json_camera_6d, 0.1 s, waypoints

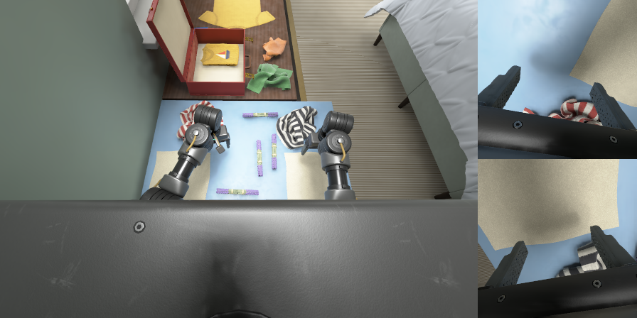R 319 -29 821, 0 41 91, -100 -1 1, 86. L -99 -49 824, 0 40 91, -98 19 -8, 95. Base. Head 0 66. Camera 1617, 0 -41 -91
{"right": {"position": [0.319, -0.029, 0.821], "rotation": [-0.013, 0.914, -0.407, -1.000, -0.011, 0.007], "gripper": 0.086}, "left": {"position": [-0.099, -0.049, 0.824], "rotation": [0.205, 0.895, -0.396, -0.979, 0.187, -0.084], "gripper": 0.095}, "base": [0.000, 0.000, 0.000], "head": [-0.002, 1.153]}

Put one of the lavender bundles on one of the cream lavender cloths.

{"right": {"position": [0.279, -0.042, 0.821], "rotation": [0.002, 0.914, -0.406, -1.000, 0.002, -0.001], "gripper": 0.080}, "left": {"position": [-0.087, -0.028, 0.819], "rotation": [0.303, 0.871, -0.386, -0.953, 0.277, -0.124], "gripper": 0.093}, "base": [0.000, 0.000, 0.000], "head": [-0.016, 1.152]}
